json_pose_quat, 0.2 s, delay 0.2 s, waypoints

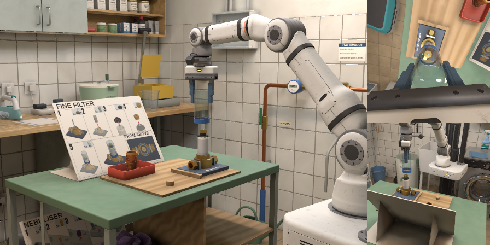R 699 10 276, 0 0 -100, 88 47 0, 58. Camera -574 1091 441, 78 -61 -15, -62 -79 0
{"arm": {"position": [0.699, 0.010, 0.276], "rotation": [0.000, 0.517, 0.856, -0.002], "gripper": 0.058}}

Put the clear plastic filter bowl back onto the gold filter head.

{"arm": {"position": [0.698, 0.002, 0.264], "rotation": [0.000, 0.362, 0.932, -0.002], "gripper": 0.048}}
